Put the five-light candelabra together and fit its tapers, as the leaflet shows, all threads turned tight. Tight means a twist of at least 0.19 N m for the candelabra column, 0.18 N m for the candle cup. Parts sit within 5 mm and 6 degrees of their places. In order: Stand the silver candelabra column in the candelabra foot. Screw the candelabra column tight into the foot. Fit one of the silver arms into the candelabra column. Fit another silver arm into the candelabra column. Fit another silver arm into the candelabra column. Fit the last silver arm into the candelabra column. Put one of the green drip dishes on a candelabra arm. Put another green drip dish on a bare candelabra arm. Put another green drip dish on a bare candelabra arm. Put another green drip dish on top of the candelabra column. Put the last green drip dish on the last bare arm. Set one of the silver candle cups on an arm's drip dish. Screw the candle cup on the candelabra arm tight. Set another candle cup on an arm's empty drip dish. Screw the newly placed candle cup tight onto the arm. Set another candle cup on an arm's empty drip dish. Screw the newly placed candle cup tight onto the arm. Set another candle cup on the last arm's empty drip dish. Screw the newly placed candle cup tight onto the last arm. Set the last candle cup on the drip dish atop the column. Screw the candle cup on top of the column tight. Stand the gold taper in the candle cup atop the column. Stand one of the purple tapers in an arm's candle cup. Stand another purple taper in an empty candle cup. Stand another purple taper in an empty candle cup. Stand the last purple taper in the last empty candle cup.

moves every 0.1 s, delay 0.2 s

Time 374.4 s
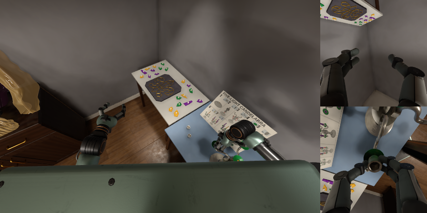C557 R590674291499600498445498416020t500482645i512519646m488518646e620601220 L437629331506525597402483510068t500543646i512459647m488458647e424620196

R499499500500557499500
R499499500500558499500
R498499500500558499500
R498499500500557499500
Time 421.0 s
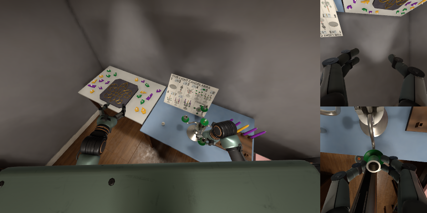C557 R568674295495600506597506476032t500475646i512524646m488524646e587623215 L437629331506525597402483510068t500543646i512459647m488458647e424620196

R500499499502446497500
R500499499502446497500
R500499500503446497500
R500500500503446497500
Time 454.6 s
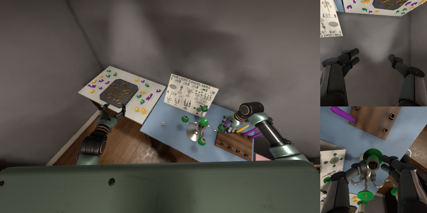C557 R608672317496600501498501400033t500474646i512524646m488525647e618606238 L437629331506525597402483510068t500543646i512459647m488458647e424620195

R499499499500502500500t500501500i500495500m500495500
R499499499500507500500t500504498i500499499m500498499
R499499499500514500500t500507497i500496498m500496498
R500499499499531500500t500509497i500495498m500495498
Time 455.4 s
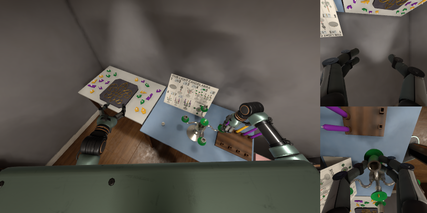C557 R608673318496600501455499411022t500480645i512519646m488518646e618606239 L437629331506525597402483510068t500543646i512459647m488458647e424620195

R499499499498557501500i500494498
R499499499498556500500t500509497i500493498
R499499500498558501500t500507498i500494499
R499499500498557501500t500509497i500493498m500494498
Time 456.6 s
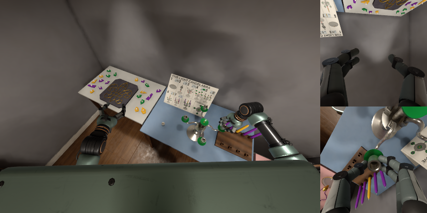C557 R608673318497600501490498599021t500480645i512519646m488518646e618607239 L437629331506525597402483510068t500543646i512459647m488458647e424620196

R499499499498557501500
R500499499498558500500t500510496i500492497m500494498
R500499499498556500500t500511496i500491497m500493498
R500499499498557501500t500510496i500492497m500494498
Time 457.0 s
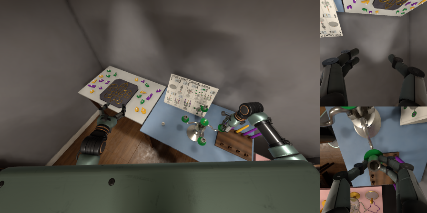C557 R608673318496600501558501581021t500480645i512519646m488517646e618607238 L437629331506525597402483510068t500543646i512459647m488458647e424620195

R500499499498558501500t500509497i500493498m500495498
R500499498498557500500t500510496i500492497m500494498
R500499498498556500500t500512496i500491497m500493498
R500499498498558501500t500510496i500492497m500494498
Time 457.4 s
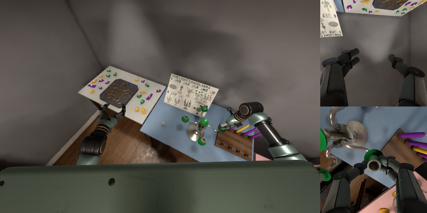C557 R608673318496600501599504512021t500480645i512518646m488517646e618607239 L437629331506525597402483510068t500543646i512459647m488458647e424620195

R500499498498558501500t500512496m500493498
R500499498498557501500i500492497
R500499498498553501500
R500499499499533500500
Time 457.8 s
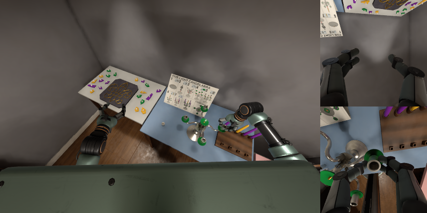C557 R608673318496600501577504436021t500480645i512518646m488517646e618607238 L437629331506525597402483510068t500543646i512459647m488458647e424620195

R500499499499514500500
hold
R500499498500500500500t500510497i500494499m500495499
Rt500511496i500493498m500494498
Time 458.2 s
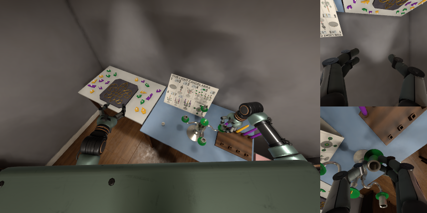C557 R608673318496600501535502406021t500480645i512518645m488517646e618607239 L437629331506525597402483510068t500543646i512459647m488458647e424620195

Rt500507498i500495499m500497499
Rt500503499i500498499m500499499
R500499498500499500500t500499500i500501500m500501500
Rt500498500i500502500m500502500
R500499498500495500500t500497500i500504500m500504500
R499499498501477500500
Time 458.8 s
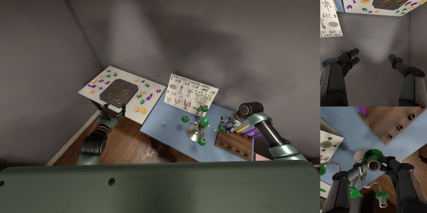C557 R608673318496600501536502407023t500478645i512519646m488518646e618607238 L437629331506525597402483510068t500543646i512459647m488458647e424620195

R499499499502458499500i500502500
R499499499503448499500
R499498500502446499500
R499498499502446499500
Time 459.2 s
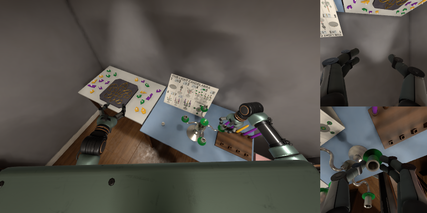C557 R608673318496600501570503428029t500475645i512522646m488521646e618606238 L437629331506525597402483510068t500543646i512459647m488458647e424620195

R499499500502447500500m500501500
R500499499502445500500i500501501m500502501
R500499499502445499500i500502501
R499499499502446499500t500499500m500502501
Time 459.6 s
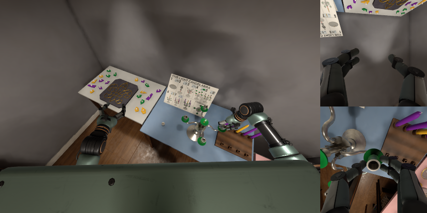C557 R608673318496600501600504499030t500475645i512522646m488522646e618607238 L437629331506525597402483510068t500543646i512459647m488458647e424620195

R499499499502447500500
R499499499502446500500i500501500m500501500
R499499499502446499500
R499499499502446499500
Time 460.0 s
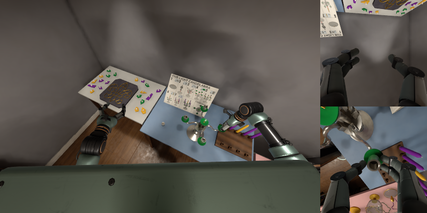C557 R608673318496600501565502576032t500474645i512524647m488524647e618606238 L437629331506525597402483510068t500543646i512459647m488458647e424620195

R499499499502445499500
R500499499502445500500
R500499499502445500500
R500499499502446499500
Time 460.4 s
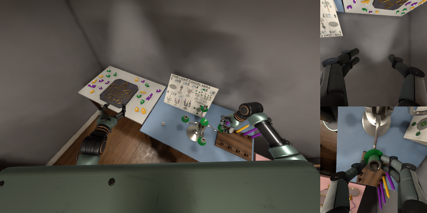C557 R608673317497600501502499600033t500474645i512524647m488524647e618607238 L437629331506525597402483510068t500543646i512459647m488458647e424620195

R499499500503445499500
R499499500502447500500
R499499499502447499500
R499499499502445499500
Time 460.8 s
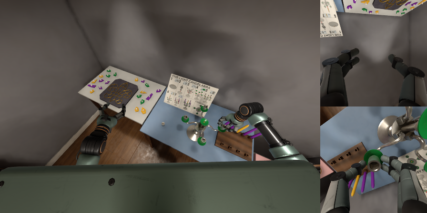C557 R608673318496600501431496572033t500474645i512524647m488524647e618606238 L437629331506525597402483510068t500543646i512459647m488458647e424620195

R499499499502447499500
R499498499502447500500
R499498499502445500500
R500499499502445499500
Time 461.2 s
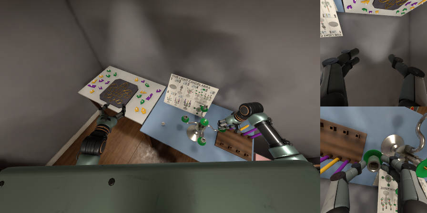C557 R608673318496600501400496503033t500474645i512524647m488524647e618606238 L437629331506525597402483510068t500543646i512459647m488458647e424620195

R500499499502447499500
R499499499502447499500
R499499500502446499500
R499499500502445500500
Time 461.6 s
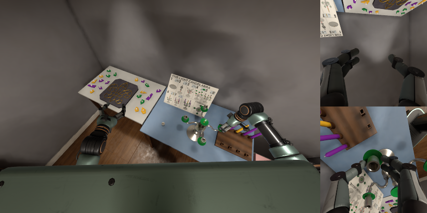C557 R608673317496600501427498431033t500474645i512524647m488524647e618606238 L437629331506525597402483510068t500543646i512459647m488458647e424620195

R500499499502450500500
R500499498502468500500
R499499498501487500500
R499499499
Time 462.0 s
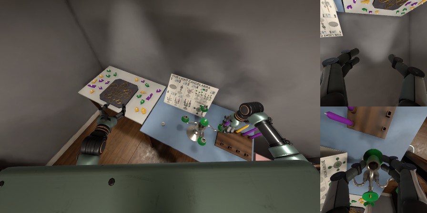C557 R608673317496600501495501400033t500474645i512524647m488524647e618606238 L437629331506525597402483510068t500543646i512459647m488458647e424620195

hold
Rt500504500i500495500m500496500
R499499500t500505500m500495500
R499499501t500505500i500495500m500495500
R499499500500501500500t500500499i500495500m500495500
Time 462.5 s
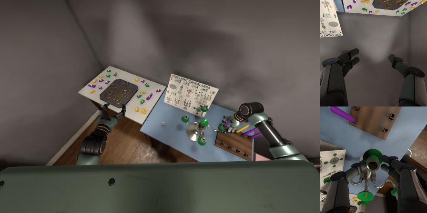C557 R608673317496600501497501400032t500475645i512524647m488524647e618606238 L437629331506525597402483510068t500543646i512459647m488458647e424620195

R499499499500502500500t500503499i500498499m500498499
R499499499500507500500t500508497i500495498m500495498
R499499499500514500500t500513496i500493497m500493497
R500499499499531500500i500493497m500493497
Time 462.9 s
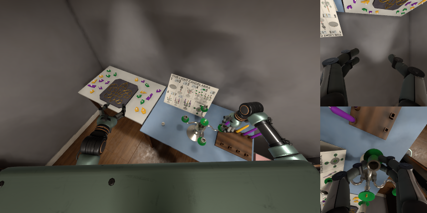C557 R608673318496600501496501400024t500478645i512518647m488519647e618607239 L437629331506525597402483510068t500543646i512459647m488458647e424620195

R500498499498547500500t500512496i500491497m500492497
R500498499498555500500
R499499499498557501500
R499499499498557501500m500491497
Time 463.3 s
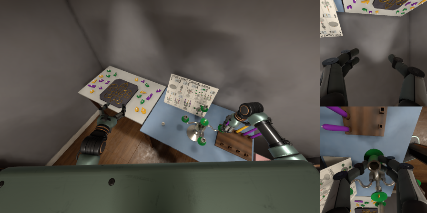C557 R608673318496600501446499416020t500481645i512518646m488518646e618607238 L437629331506525597402483510068t500543646i512459647m488458647e424620195

R499499499498556501500
R499499499498557501500
R499499499498556501500
R499499500498557501500
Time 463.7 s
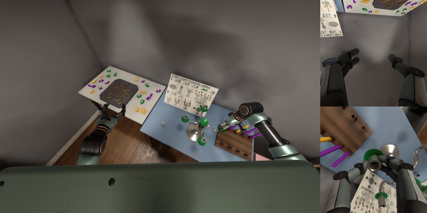C557 R608673318496600501404497473020t500481645i512518646m488518646e618607239 L437629331506525597402483510068t500543646i512459647m488458647e424620196

R499499500498556501500
R499499500498557501500
R498499499498557501500
R498499499498557501500
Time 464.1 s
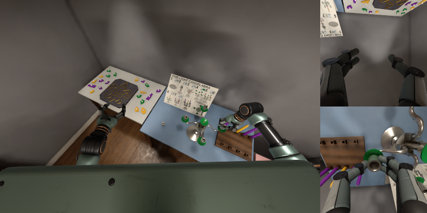C557 R608673318496600501420496560020t500481645i512518646m488518646e618607238 L437629331506525597402483510068t500543646i512459647m488458647e424620196

R498499499498558501500
R499499500498557501500
R499499500498556500500
R499499499498557500500
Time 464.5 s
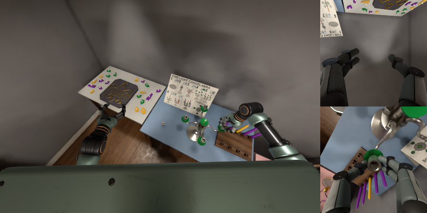C557 R608673318496600501491498600019t500481645i512518646m488518646e618607238 L437629331506525597402483510068t500543646i512459647m488458647e424620196

R499499499498557501500
R499499499498557501500
R500499499498557501500
R500499499498556500500
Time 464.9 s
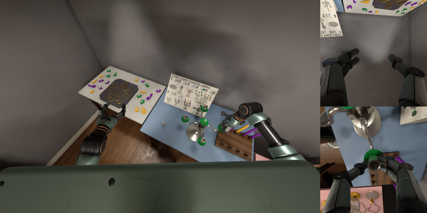C557 R608673318497600501559501581020t500481645i512518646m488518646e617607238 L437629331506525597402483510068t500543646i512459647m488458647e424620195

R500499499498558500500
R500498499498557501500
R500499499498557501500
R500499499498558500500
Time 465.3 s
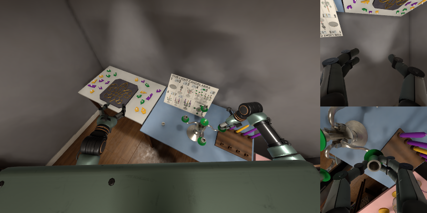C557 R608673318497600501599503512020t500481645i512518646m488518646e617607239 L437629331506525597402483510068t500543646i512459647m488458647e424620195

R500499499498557500500
R500499498498557501500
R500499498498553501500
R500499498499534500500
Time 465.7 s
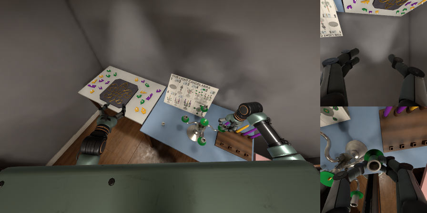C557 R608673318496600501576503435020t500481645i512517646m488517646e617607239 L437629331506525597402483510068t500543646i512459647m488458647e424620195

hold
R500499499500502500500
Rm500493498
hold
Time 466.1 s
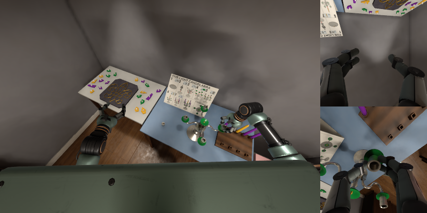C557 R608673318496600501535502406020t500481645i512517646m488517646e618607238 L437629331506525597402483510068t500543646i512459647m488458647e424620195

Rt500509497i500493498m500494499
R500499498t500503499i500498499m500498499
R500499497t500499500i500501500m500501500
R499499497500499500500t500498500i500502500m500502500
R499499498500495500500t500497500i500504500m500504500
